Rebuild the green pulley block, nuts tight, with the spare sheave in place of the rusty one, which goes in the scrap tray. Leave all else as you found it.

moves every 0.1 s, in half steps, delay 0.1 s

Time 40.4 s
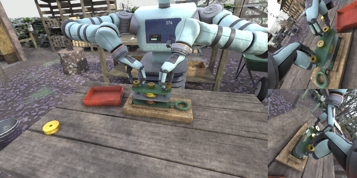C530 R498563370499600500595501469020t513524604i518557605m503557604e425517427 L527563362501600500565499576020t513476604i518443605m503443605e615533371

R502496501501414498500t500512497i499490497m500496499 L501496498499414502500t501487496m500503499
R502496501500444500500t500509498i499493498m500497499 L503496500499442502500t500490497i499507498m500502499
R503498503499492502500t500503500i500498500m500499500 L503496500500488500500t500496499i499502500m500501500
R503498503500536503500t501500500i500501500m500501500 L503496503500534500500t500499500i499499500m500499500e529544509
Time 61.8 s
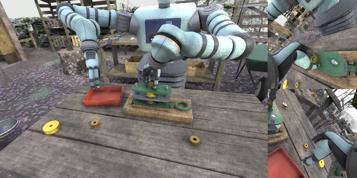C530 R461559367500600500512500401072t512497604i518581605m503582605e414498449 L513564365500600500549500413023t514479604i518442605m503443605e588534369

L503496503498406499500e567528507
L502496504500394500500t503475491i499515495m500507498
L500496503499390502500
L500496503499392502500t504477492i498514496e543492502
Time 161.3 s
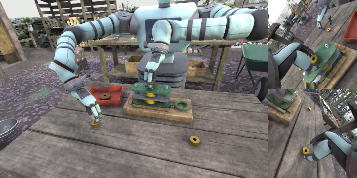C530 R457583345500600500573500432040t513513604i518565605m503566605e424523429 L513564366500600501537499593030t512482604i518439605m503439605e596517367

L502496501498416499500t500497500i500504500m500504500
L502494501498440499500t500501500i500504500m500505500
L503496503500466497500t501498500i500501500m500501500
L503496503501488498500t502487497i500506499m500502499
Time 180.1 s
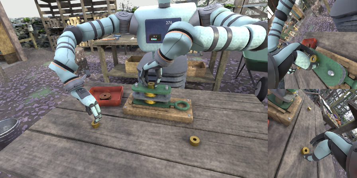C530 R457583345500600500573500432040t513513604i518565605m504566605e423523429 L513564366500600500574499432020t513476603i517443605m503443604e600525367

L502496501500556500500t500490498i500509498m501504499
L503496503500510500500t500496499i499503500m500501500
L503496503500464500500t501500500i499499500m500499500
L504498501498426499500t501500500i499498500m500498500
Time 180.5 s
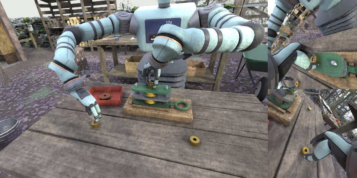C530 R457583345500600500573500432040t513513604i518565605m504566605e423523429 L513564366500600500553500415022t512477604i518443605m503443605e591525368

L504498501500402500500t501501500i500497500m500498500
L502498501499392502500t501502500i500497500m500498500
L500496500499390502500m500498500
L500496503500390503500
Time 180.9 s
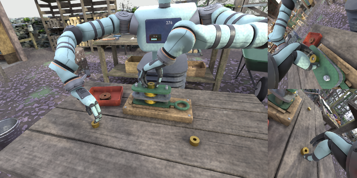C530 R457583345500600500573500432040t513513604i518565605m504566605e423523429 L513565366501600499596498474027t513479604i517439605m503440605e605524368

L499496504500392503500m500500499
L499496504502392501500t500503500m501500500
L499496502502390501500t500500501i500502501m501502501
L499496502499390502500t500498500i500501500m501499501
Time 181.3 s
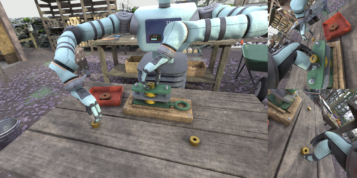C530 R457583345500600500573500432040t513513604i518565605m503566605e423523429 L513565366501600501584499554029t513480604i517438605m503440604e607515367

L500496500497394500500t501490499i500505499m500502500
L500496500497414500500t500497500i500504500m500504500
L502496501498444499500t500496499i500504499m500502499
L502496501498490499500t502486496i500508498m500504499
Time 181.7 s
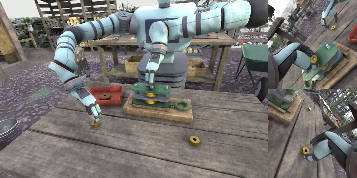C530 R457583345500600500573500432040t513513604i518565605m504566605e424523429 L513564366500600500530500595024t511479604i517442605m504442605e592507367

L502498501500534500500t504476491i500514495m500506497
L503498500501572498500t503481494i500510497m500504499
L503498500501598498500t503481494i500511497
L502496501500608500500t503479493i499513496m500504499
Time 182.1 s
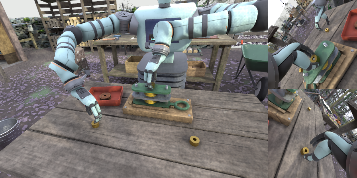C530 R457583345500600500573500432040t513513604i518565605m503566605e424523429 L513565366501600500560499580021t512477604i518443605m503444604e597510367

L502496501500610500500t503477491i499515495m500505498
L502498501502612501500t503478492
L502498501502610501500t503479492e506538502
L502496501502608501500t503480493
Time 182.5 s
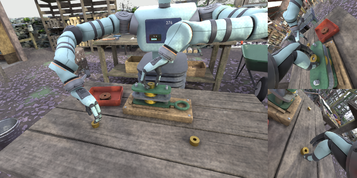C530 R457583345500600500573500432040t513513604i518565605m504566605e423523429 L513565366501600500600499508020t512475604i517442605m503444604e609516368

L502496504502610501500
L502496504500610503500t502481494i500515496
L502496504500606500500
L505496504500586500500
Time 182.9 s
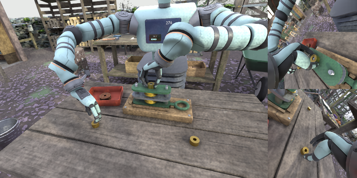C530 R457583345500600500573500432040t513513604i518565605m504566605e423523429 L513565365500600500574500432020t512475604i517442605m503444604e600524367

L505496504500560500500
L505496504498532499500t503483494i499514496m501504499
Lt503483494i499512496
Lt503484495i499511497m501503499
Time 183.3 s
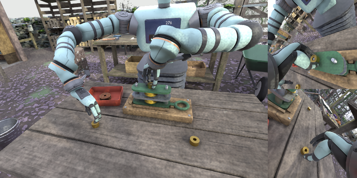C530 R457583345500600500573500432040t513513604i518565605m504566605e423522429 L513565365500600500543500410020t511476604i517442605m503444604e589524367

Lt503485495
L505496504499496502500t503488497i500509498m500502499
L505496504499478502500t501496499i500503499m500501500
L505496504498452499500t500501500i500499500m500499500
L505498504498424499500
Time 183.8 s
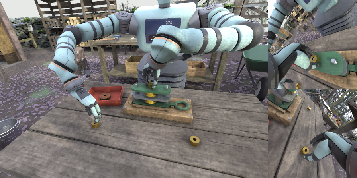C530 R457583345500600500573500432040t513513604i518565605m504566605e423523429 L513565366499600500549500413022t511477604i517442605m503443604e591524367

L504498501500400500500t501501500i500498500m500498500
L503496500500390500500t501502500i500497500m500498500
L502496501499390502500i500497500m500497500
L500498503499390502500t500502500
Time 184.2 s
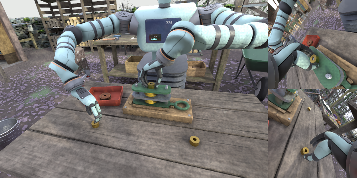C530 R457583345500600500573500432040t513513604i518565605m504566605e423523429 L513565366501600500593499463026t511478604i517439605m503441605e605522367

L500496506500390503500t500503500m500499500
L499496504500392503500
L499496502500392503500t502499500i500502500m500502500
L499496502499390502500i500504500m500503500
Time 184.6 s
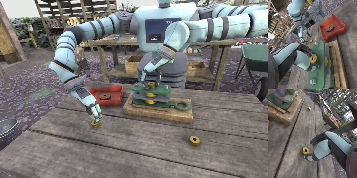C530 R457583345500600500573500432040t513513604i518565605m504566605e423523429 L513565366501600500590499544030t511481604i517438605m503439605e607513367

L499496502499394502500t502496500m500504500
L500496503499414502500t501496500i500504500m500504500
L502496501498442499500t501501500i500504500
L502496501500490497500t501495499i500502500m500499500
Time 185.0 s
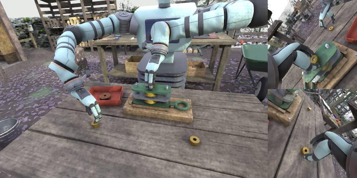C530 R457583345500600500573500432040t513513604i518565605m504566605e424523429 L513565366499600500535500594025t512480604i517442605m503443605e592506367

L503496503501536498500t502485496i500508498m500502499
L506498502500572500500t503475492i500513496m500505498
L504498501500596500500t502478493
L504498501500608500500t501477492i499515495m500506498
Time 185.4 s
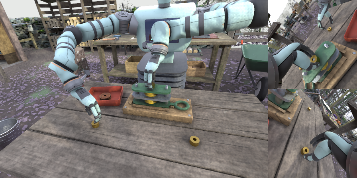C530 R457583345500600500573500432040t513513604i518565605m503566605e424523429 L513565366500600500552500585021t514478604i518444605m503444604e597509367

L504498501500610500500i499515495
L503498500502610501500t500477492i499517494m501508498
L503498500502610501500t500479493
L503498500502610501500t500481493i500515495m501507498
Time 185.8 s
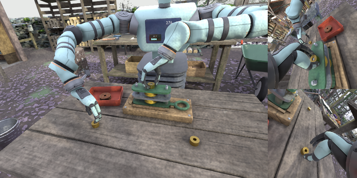C530 R457583345500600500573500432040t513513604i518565605m503566605e423523429 L513565366501600500598499519020t514476604i517443605m503444604e609515368

L503498500502610501500t499483495i500513497
L503498500502610501500t499485495i499511497m500506498
L504498501502606501500t499487496i499510497
L503498503502586501500t499489497m500505499
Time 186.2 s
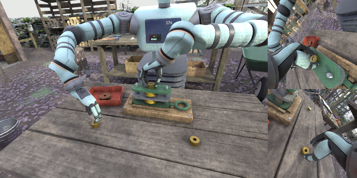C530 R457583345500600500573500432040t513513604i518565605m503566605e423523429 L513565366501600499580499440020t513476604i518443605m503444605e601522367

L502498501500558500500t500492498i500507498m501504499
L503496503500512500500t500497500i500502500m500501500
L503498503500468500500t501500500i500499500m500499500
L504498501498434499500t501500500i500498501m500498500
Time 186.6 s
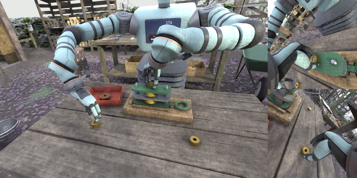C530 R457583345500600500573500432040t513513604i518565605m503566605e423523429 L513565366500600500549500413021t512477604i518443605m503444605e591523367

L504498501500412500500t501501500i500497500m500498500
L502498501500402500500t501502500i500497500m500498500
L502498501500400500500t500503499i500497499m500497499
L500496503500402503500
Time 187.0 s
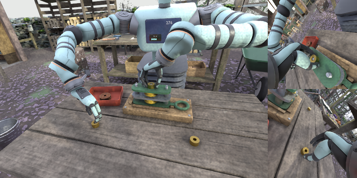C530 R457583345500600500573500432040t513513604i518565605m503566605e423523429 L513565366501600499590499457026t513478604i518440605m503440605e604521367

L499496502500402503500t500502500i499498500
L500496503499402502500t500502500i499500500m500500501
L500496503499402502500t500499501i499502501m500502501
L499496502500400503500i500504500m500504500
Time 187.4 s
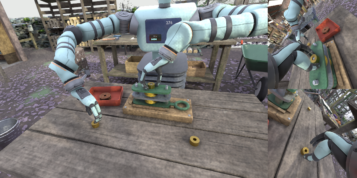C530 R457583345500600500573500432040t513513604i518565605m504566605e423523429 L513565366501600500595499530031t512481604i518437605m503438605e608512368

L497496500499404502500t500496501i500504500m500505500
L499496502500422500500t500499500i500503500m500502500
L500496500500448500500t501493498i500505499m501502499
L502496501498488499500t502484495i500510497m501504498
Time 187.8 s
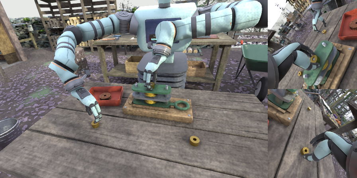C530 R457583345500600500573500432040t513513604i518565605m504566605e424523429 L513565366500600500555500584025t512479605i518441605m503442605e597506367

L502498501498526499500t503475491i500515495m501507497
L503498500500554500500t503474491i499515495m500507498
L503496500500574500500i499515495m500507498
L502496501500582500500
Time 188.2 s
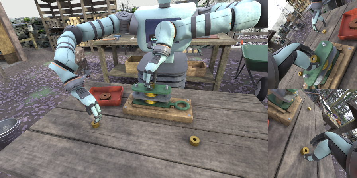C530 R457583345500600500573500432040t513513604i518565605m504566605e424523429 L513565366500600500565500576021t512477604i518444605m504444604e600508367

L502496501500584500500t502477491m500506498
L502498501502584501500t502480493i500513496m500505498
L503498503502584501500t501482494i500512497m500504499
L503496503500584500500t500485495i500511497m501503499
